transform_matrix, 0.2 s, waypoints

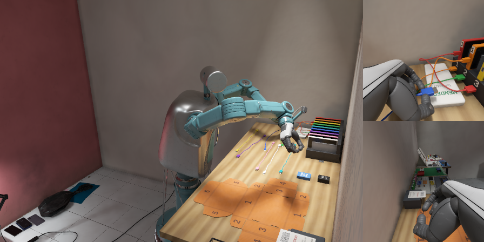R 587 -410 251, 57 -42 -71, -56 -82 4, 2, tips 17 35 107, 18 60 108, 6 43 74. L 639 365 51, 61 -7 -79, -12 -99 0, 4, tips 17 -33 106, 18 -60 108, 6 -44 67. Base. Camera 404 -1581 804, -24 91 -34, 97 24 -5
right matrix: 0.600 -0.564 0.568 0.587 -0.374 -0.825 -0.425 -0.410 0.708 0.043 -0.705 0.251; gripper: 0.002; thumb: 0.017 0.035 0.107; index: 0.018 0.060 0.108; middle: 0.006 0.043 0.074
left matrix: 0.782 -0.118 0.612 0.639 -0.095 -0.993 -0.071 0.365 0.616 -0.002 -0.788 0.051; gripper: 0.004; thumb: 0.017 -0.033 0.106; index: 0.018 -0.060 0.108; middle: 0.006 -0.044 0.067
base: 0.000 0.000 0.000

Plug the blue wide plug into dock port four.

right matrix: 0.601 -0.564 0.566 0.587 -0.374 -0.824 -0.425 -0.410 0.706 0.044 -0.706 0.249; thumb: 0.017 0.035 0.106; index: 0.019 0.060 0.108; middle: 0.006 0.044 0.074
left matrix: 0.763 -0.247 0.598 0.675 -0.196 -0.969 -0.151 0.334 0.616 -0.002 -0.788 0.047; gripper: 0.002; thumb: 0.017 -0.034 0.105; index: 0.018 -0.056 0.107
